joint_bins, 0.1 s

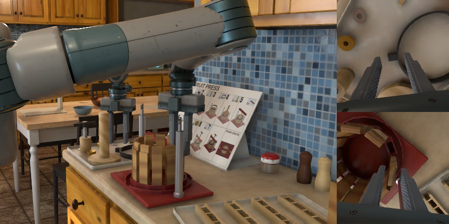R joints 104 17 -108 99 -78 74 51, 586 -23 127, 0 0 -100, 44 -90 0, 30. L joints 89 61 -99 97 88 -80 -99, 597 434 53, 0 0 -100, 70 -71 0, 46. Torso joints 774. Base. Camera -26 -955 443, 51 84 -18, 85 -52 1

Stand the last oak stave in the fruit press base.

132 129 131 128 132 132 127 92 128 128 128 128 128 128 128 92 128 128 128 128
